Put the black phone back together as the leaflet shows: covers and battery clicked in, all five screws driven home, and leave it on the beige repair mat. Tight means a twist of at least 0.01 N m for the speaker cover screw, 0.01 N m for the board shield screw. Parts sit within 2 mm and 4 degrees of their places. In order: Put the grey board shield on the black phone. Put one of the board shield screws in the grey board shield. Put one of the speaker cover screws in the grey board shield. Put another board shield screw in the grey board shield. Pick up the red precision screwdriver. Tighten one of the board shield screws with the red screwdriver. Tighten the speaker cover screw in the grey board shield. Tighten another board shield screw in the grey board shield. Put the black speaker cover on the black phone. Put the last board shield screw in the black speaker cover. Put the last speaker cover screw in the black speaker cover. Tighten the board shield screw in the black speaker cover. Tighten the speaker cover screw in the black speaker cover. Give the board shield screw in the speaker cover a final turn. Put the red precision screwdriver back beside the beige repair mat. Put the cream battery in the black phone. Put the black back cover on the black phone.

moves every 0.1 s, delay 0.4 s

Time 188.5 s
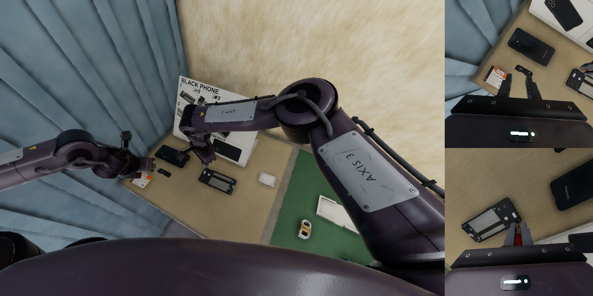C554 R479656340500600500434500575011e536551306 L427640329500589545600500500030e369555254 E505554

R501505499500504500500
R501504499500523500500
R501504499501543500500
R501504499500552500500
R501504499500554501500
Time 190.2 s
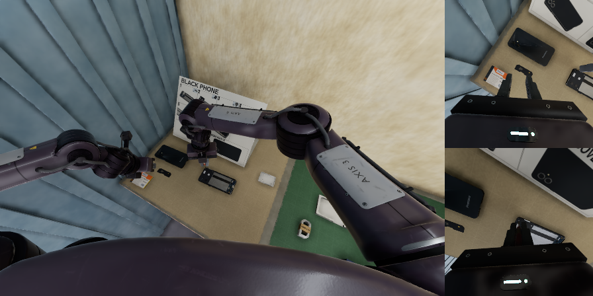C554 R478657341501600500600499510011e538563306 L426640329500589545600500500030e369555254 E505554

R500504499500554500500e497503498
R500504499501554500500e500503498
R500504499501554501500e500503500
R501504499500554501500e499503500
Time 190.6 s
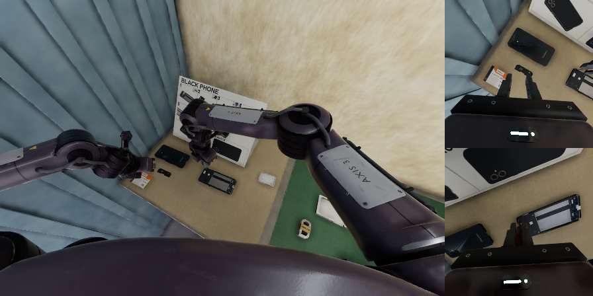C554 R479657341500600500574499433011e539564306 L426640329500589545600500500030e369555254 E505554

R501504499500554501500e499504500
R501504498501555500500e498503500
R500504498501555500500e498502499
R500504499500554501500e499505499
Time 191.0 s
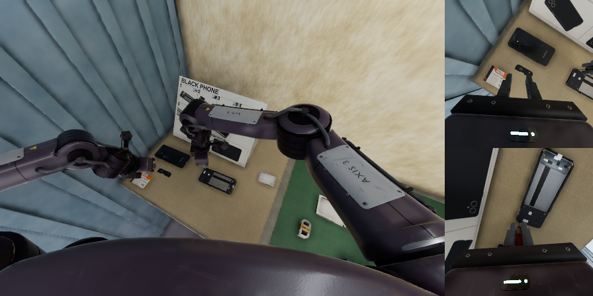C554 R479657341501600500491500400011e539564307 L426640329500589545600500500030e369555254 E505554

R500504499500554501500e499504499
R501504499500551501500e499505500
R501504499500531500500e499507498
R501504499500511500500
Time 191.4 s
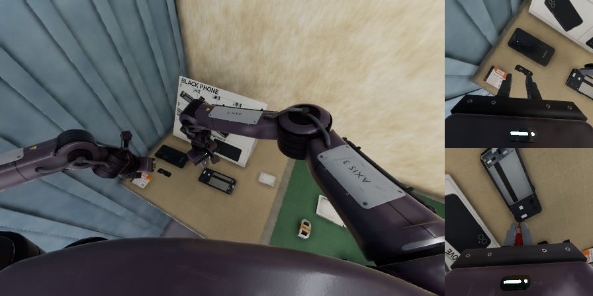C554 R479657340501600500421501439011e539564307 L426640329500589545600500500030e369555254 E505554

hold
hold
R501500499
R501497499501496501500
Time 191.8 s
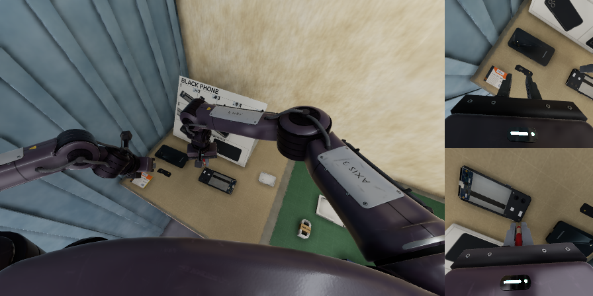C554 R479657340501600500400501493011e539565306 L426640329500589545600500500030e369555254 E505554

R501497498500477501500
R501497498500457500500
R501498498500449500500
R501499498500447500500e492486500
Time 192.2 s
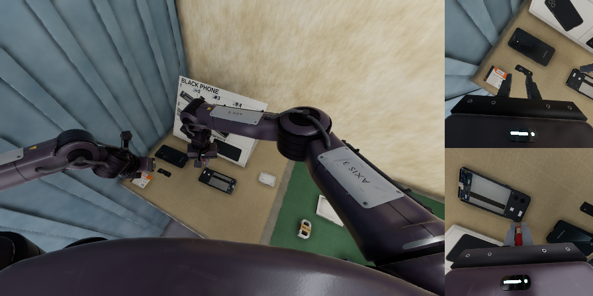C554 R479657340500600500400500493011e539565306 L426640329500589545600500500030e369555254 E505554

R501499499500446500500
R502499500500447500500
R502499499500447500500
R501499499500446501500
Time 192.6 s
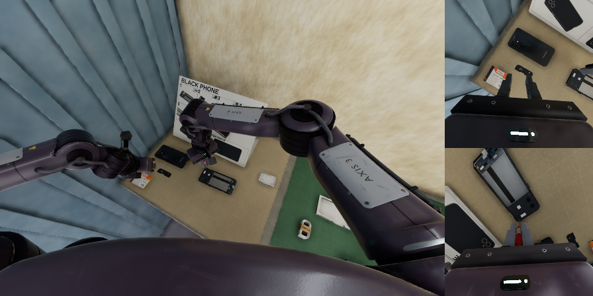C554 R479656340500600499425500434011e540562306 L427640329500589545600500500030e369555254 E505554

R501499499500446501500e495493499
R501499499500447500500e495500499
R501499499500447500500e496503499
R500499499500447500500e496501500
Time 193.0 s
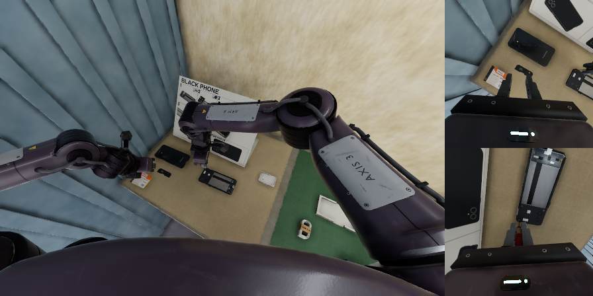C554 R479656340501600499487499401011e538555306 L427640329500589545600500500030e369555254 E505554

R501499499500447500500e497500499 Le500499501
R501499498500446501500e499503501
R501499499500446501500e497500500
R501501498500447500500e495501498
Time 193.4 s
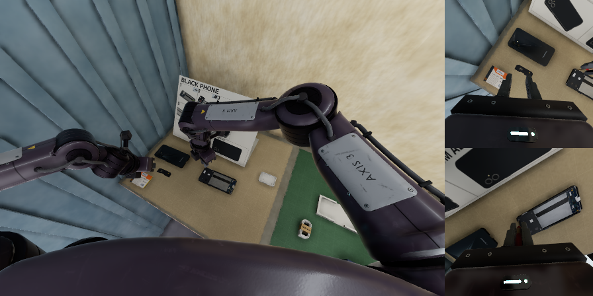C554 R479655340500600499572499430011e537553306 L427640329500589545600500500030e369555253 E505554

R500499499501447500500e496500499
R500499499500447500500e497504500
R501499499500446500500e498503500 Le500500501
R501499498500446501500e499500500
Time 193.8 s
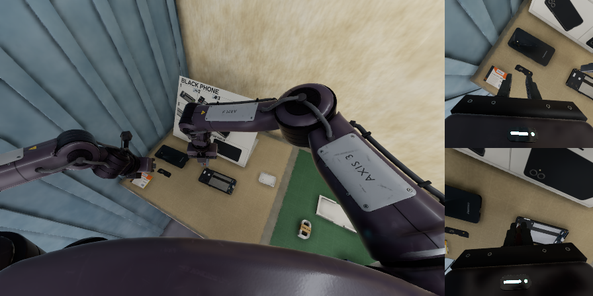C554 R479656340500600499600500506011e536553306 L427640329500589545600500500030e369555254 E505554

R501499498500447501500e499500499
R501500497500447500500e498503498
R500499498500446500500e496501499
R501499499500446500500e497501499
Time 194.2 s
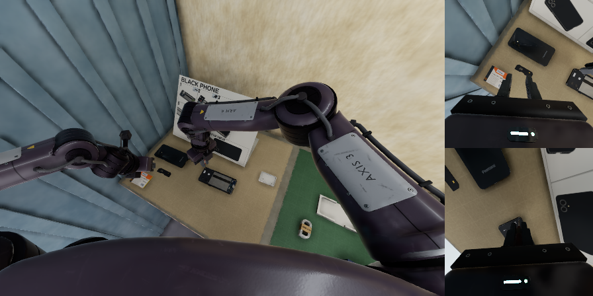C554 R479656340501600500563499578011e536554306 L427640329500589545600500500030e370556253 E505554

R501499499500447500500
R501499498500451500500e494493499
R502499498500469500500
R502500498
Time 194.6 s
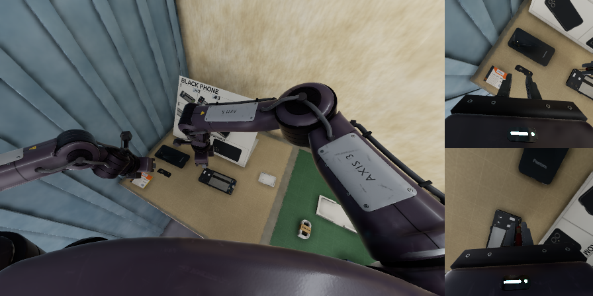C554 R478656340500600500486500599011e536553306 L427640329500589545600500500030e369555254 E505554

R501500499
hold
hold
hold
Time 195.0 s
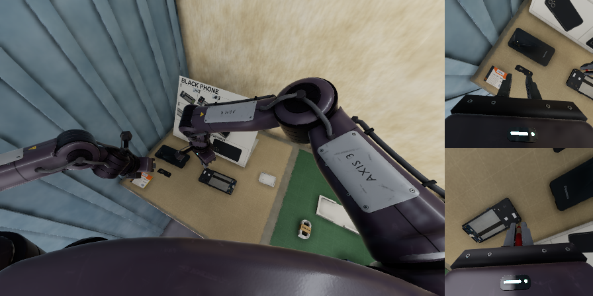C554 R479656340500600500434500575011e536551306 L427640329500589545600500500030e370555254 E505554

R501503499
R501505499500503500500
R501504499500522500500e501519501
R501504499500544500500
R502504499500553501500
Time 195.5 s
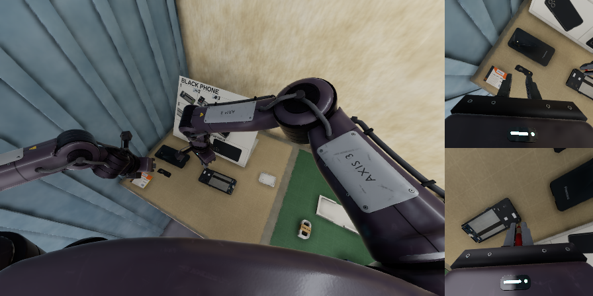C554 R478657340500600500434500575011e535551306 L427640329500589545600500500030e369555254 E505554

R502504499500554500500
R501504499500554500500
R501504498500554500500
R501504498500554500500
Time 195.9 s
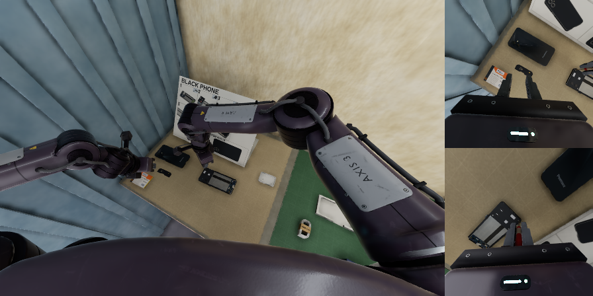C554 R478657340501600500463500593011e536556307 L427640329500589545600500500030e369555254 E505554

R501504498500555500500e501510497
R501504498500555501500e498503500
R501504498500554501500e498501500
R501504498500554500500e496504499
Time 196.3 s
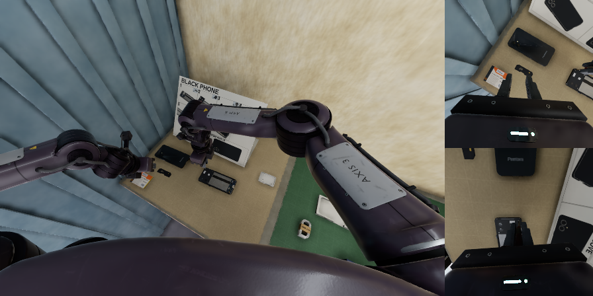C554 R478657341501600500542500591011e538562306 L426640329500589545600500500030e369555254 E505554

R500504498500554500500e498504498
R500504498500554500500e498502498
R500504498500555501500e497502500
R500504498500554501500e500503499
